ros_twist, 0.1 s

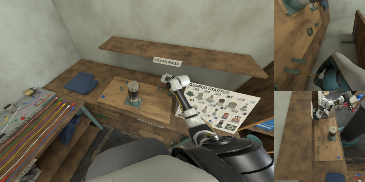R 553 -420 162, 48 -47 -74, 69 72 -1, 0, tips 15 35 124, 16 56 125, 6 44 73, -10 40 65, -21 39 58. Base. Head -15 50. Camera 67 -25 724, 62 -17 -77, -27 -96 0

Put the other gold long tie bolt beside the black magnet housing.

twist: {linear: {x: 0.003, y: -0.002, z: 0.088}, angular: {x: 0.00, y: 0.00, z: 0.00}}
gripper: {position: 0.000}
thumb: {thumb_x: 0.000, thumb_y: 0.000, thumb_z: 0.000}
index: {index_x: 0.000, index_y: 0.000, index_z: 0.000}
middle: {middle_x: 0.000, middle_y: 0.001, middle_z: -0.016}
ring: {ring_x: 0.000, ring_y: -0.002, ring_z: -0.016}
little: {little_x: 0.005, little_y: 0.005, little_z: -0.014}
cmd_vel: {linear: {x: 0.000, y: 0.000}, angular: {z: 0.00}}
head: {pan: 0.00, tilt: 0.00}
